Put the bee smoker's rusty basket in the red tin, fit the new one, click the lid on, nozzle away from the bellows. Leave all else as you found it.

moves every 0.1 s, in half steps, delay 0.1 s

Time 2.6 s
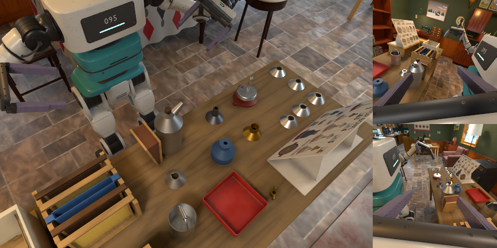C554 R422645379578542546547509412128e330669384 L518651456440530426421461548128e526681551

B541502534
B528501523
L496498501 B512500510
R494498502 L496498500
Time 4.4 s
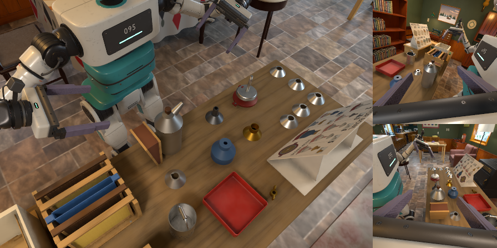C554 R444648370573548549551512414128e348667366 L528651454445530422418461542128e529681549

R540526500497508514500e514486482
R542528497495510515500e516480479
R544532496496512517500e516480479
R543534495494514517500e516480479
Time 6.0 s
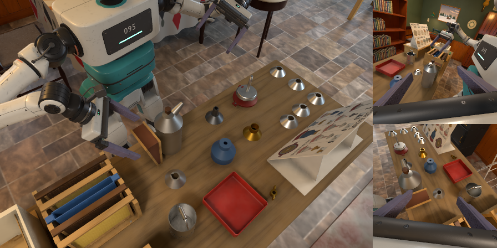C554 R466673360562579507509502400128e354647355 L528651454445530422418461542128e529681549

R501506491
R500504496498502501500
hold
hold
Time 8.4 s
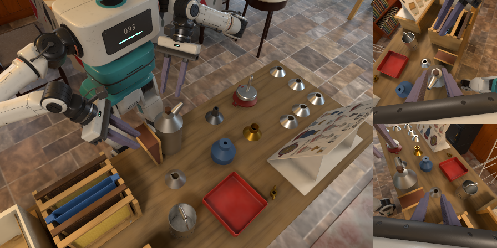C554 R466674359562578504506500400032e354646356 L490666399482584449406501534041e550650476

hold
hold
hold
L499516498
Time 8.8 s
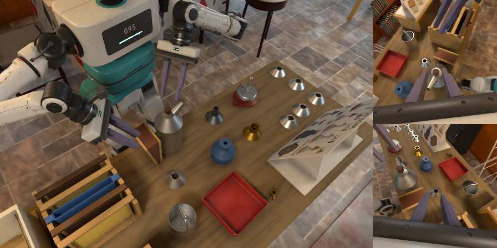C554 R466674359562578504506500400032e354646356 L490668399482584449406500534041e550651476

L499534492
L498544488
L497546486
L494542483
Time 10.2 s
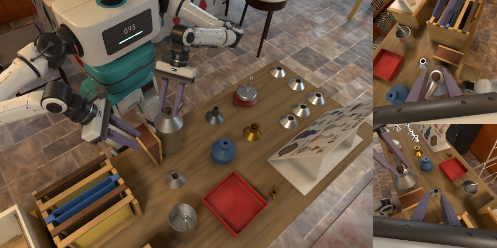C554 R466674359562578504506500400032e354646356 L488683393482584449406500534029e548659475

hold
hold
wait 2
L502496499
L502492499
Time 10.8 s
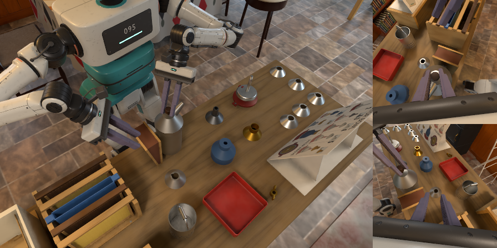C554 R466674359562578504506500400032e354646356 L488683393482584449406500534023e548659475

L502486499
L500480500
L498468501
L498462501
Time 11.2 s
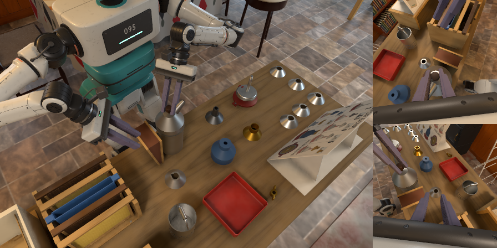C554 R466674359562578504506500400032e354646356 L488678393482584449406500534023e548657474

L500444500
L500428500
L501424502
L499432503
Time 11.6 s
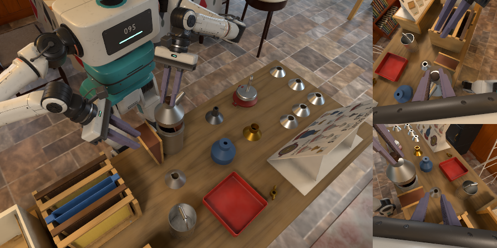C554 R466674359562578504506500400032e354646356 L488665393482584449406500534023e548648470

L500450500
L500466500
L500484500
L500494500
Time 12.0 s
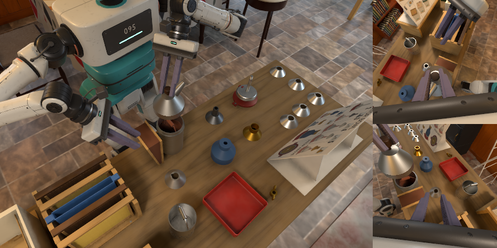C554 R466674359562578504506500400032e354646356 L488657393482584449406500534023e547643468

hold
hold
R510504520500496500500 L515492518500492500500
R521510545500490500500 L534484539500486500500
R535516570501486502500 L550474558500478500500e529480555
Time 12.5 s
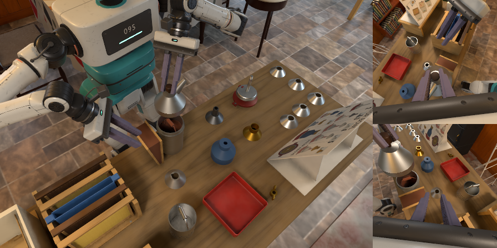C554 R470676366561579507511500401032e357648354 L493655399485584447404500527023e549642472

R544520584499482503500 L560468574500474500500
R547524591498480501500 L566464580500472500500e531462587
R546524594500480500500 L567466582503470501500e528450603
R541530587501480502500 L565466580503470501500e518454600
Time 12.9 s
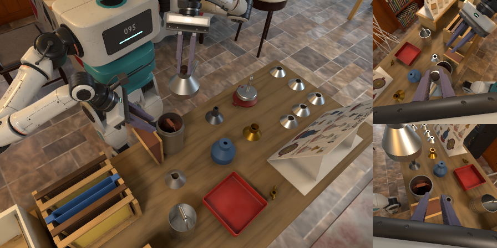C554 R480681386559579516526500403032e374658348 L507647416497584445400500505023e555634491

R536534574501484502500 L559468572502474499500e511466590
R521538545500490500500 L546476553502480499500e504472573
R506534517 L531484536500486500500e499482549
R499520503 L513490518e498492524
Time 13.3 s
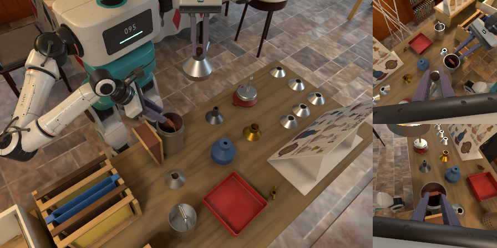C554 R484689394557580519532500405032e384664348 L516642426504584445400500492023e557628507

R499506498
hold
hold
R500500500504506500500
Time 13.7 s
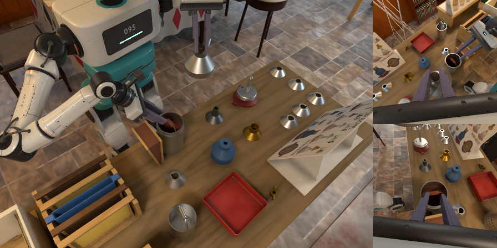C554 R484689394557580519532500405032e383664348 L516642427504584446400500492023e557628508

R502500499510514503500
R502500499513522506500
R503500501515526507500
R503500501517530506500e506498498 L500500500
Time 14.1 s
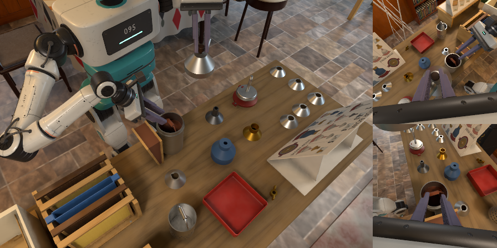C554 R484689394557580518514512402032e385665348 L516642427504584446400500492023e557628508

R503500501519530506500
R501500502517530506500
R501500502517530506500
R503500501517530506500
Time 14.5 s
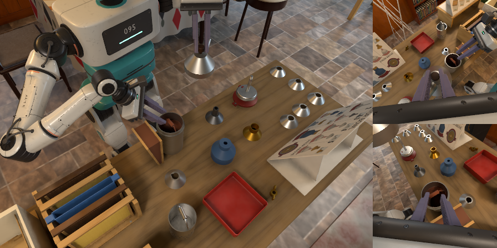C554 R484689394558580516494524403032e386665348 L516642427504584446400500492023e557628508

R503500501519530506497
R501500502519530506500
R501500502517530506500
R503500501517530506500
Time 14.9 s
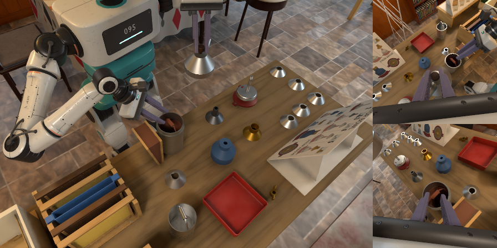C554 R485689394557581514471536412029e388666348 L516642427504584446400500492023e557628508

R503500501517530506500
R503502501517530506500
R503504501517530506500
R503506501517530506500
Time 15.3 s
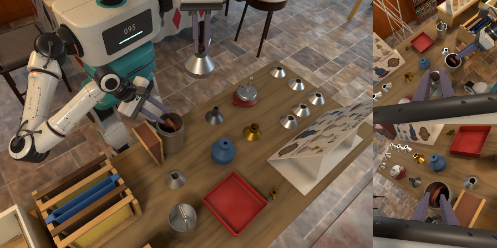C554 R485690395556582512447546429029e391668349 L516642427504584446400500492023e557628508

R503506501517528506500
R503508503517524504500
R504512500514522503500
R510526503510518505500
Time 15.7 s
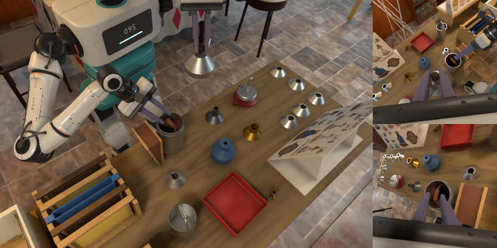C554 R486691395556582511435552444029e393670350 L516642427504584446400500492023e557628508

R514542503508512503500
R519546504503506501500
R520542503
R519536506500500500500
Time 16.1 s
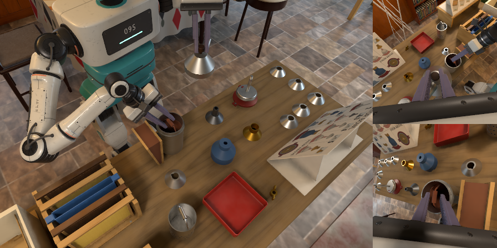C554 R490701396555583511431552450029e395675352 L516642427504584446400500492023e557628508

R517528504
R510516503
hold
R500500500
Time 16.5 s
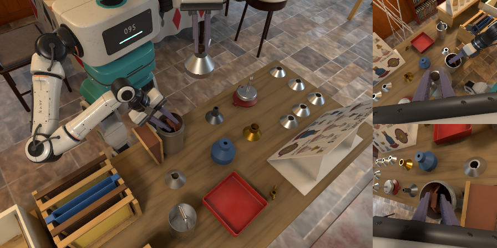C554 R492705396555583511431552450029e396678353 L516642427504584446400500492023e557628508

R500500500500500500471
hold
hold
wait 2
R500500500
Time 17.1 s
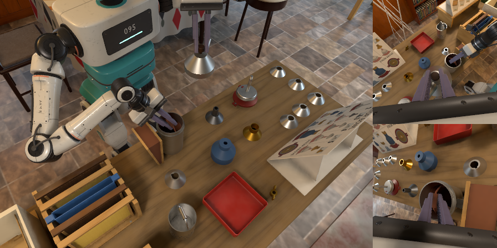C554 R492705396555583511431552450013e396678353 L516642427504584446400500492023e557628508

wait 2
R500480500
R500456500
R500434500
R500422500
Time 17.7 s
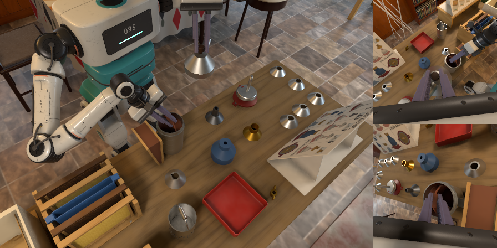C554 R492696396555583511431552450013e400674352 L516642427504584446400500492023e557628508

R500416500
R500414500
R502414499
R502414499
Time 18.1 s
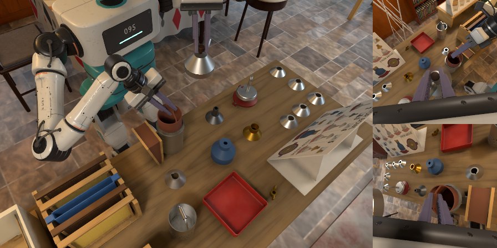C554 R492675396555583511431552450013e409665349 L516642427504584446400500492023e557628508

R501418502
R500426500e519436488
R500444500e501436487
R500462500e499458492
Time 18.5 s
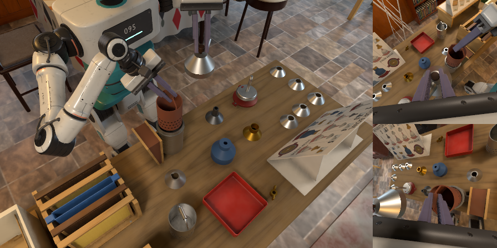C554 R492661396555583511431552450013e414651346 L516642427504584446400500492023e557628508

R500482500
hold
hold
R518500480500506500500
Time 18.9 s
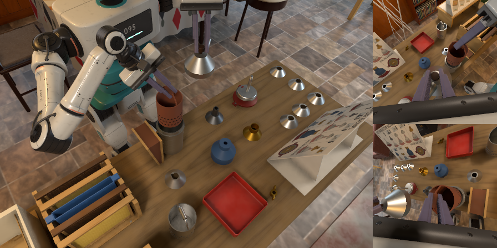C554 R492660396555583511431552450013e414649346 L516642427504584446400500492023e557628508

R538500458500512500500
R556500438500518500500
R570498424499524498500
R576498418499526498500
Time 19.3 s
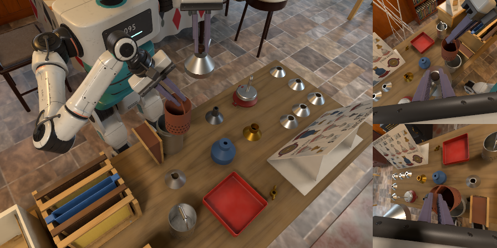C554 R504660384555583504425552459013e417649347 L516642427504584446400500492023e557628508

R577498415499526498500
R577498415499526498500
R579498415497526499500
R579498415497526499500
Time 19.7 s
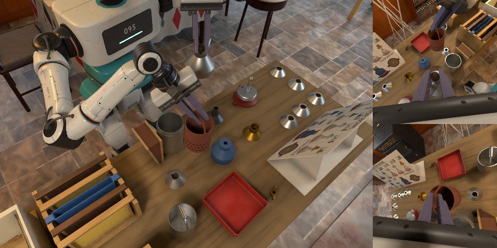C554 R521660365555583494418552474013e425646349 L516642427504584446400500492023e557628508

R579498415499526498500
R576498413499526496500
R576500413497526497500
R574512419497526499500
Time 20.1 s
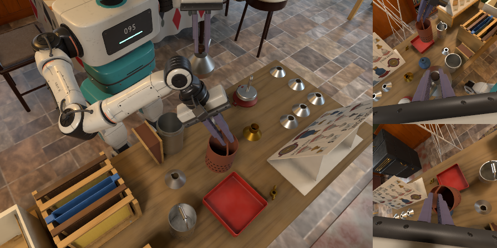C554 R538660346553583483415552490013e436640355 L516642427505584446400500492023e557628508

R569532427499524498500
R549564447499516496500
R525594469497510497500
R510608488
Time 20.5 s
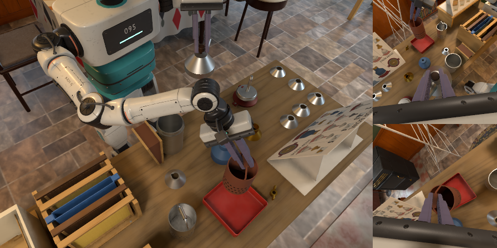C554 R549673335551583476415552501013e444643360 L516642427504584446400500492023e557628508

R503610497
R501604502
R499596503
R499572503
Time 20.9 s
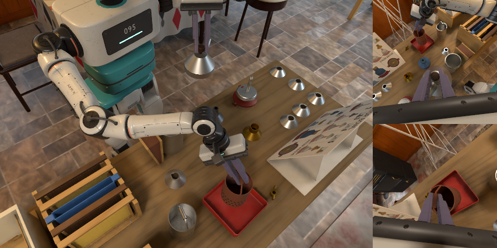C554 R549699334551583475415553501013e441655360 L516642427504584446400500492023e557628508

R498548501
R500530500
R500522500
hold
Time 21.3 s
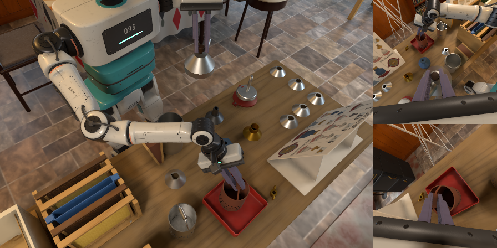C554 R549705334551582475415553501013e441659361 L516642427504584446400500492023e557628508

R498504501501500502500
hold
hold
R500500500500500500500
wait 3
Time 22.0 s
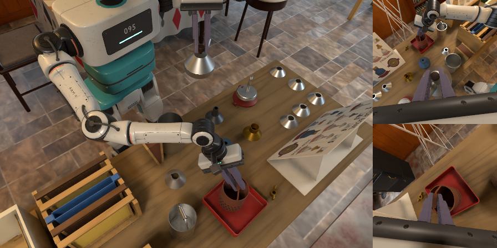C554 R549705334551583476415552501013e441658361 L516642427504584446400500492023e557628508

hold
hold
hold
hold
R500500500500500500521
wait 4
R493490503
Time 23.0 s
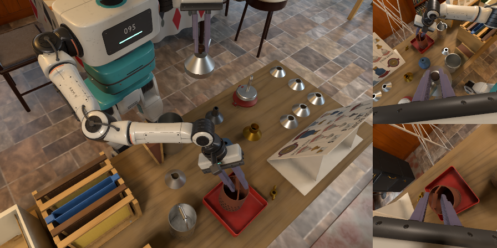C554 R549705334551583476415552501034e441658361 L516642427504584446400500492023e557628508

R481474507
R476448509
R476424511
R463424499496496506500
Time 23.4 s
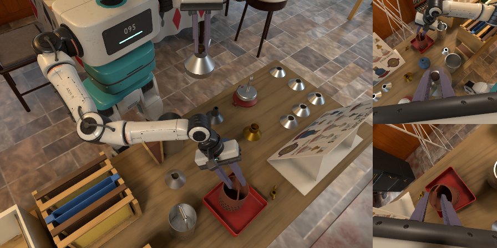C554 R545697336551582475415553501034e437655357 L516642427504584446400500492023e557628508

R440440482490488512500
R422464468483484517500
R415486462481482518500
R414496460480480520500
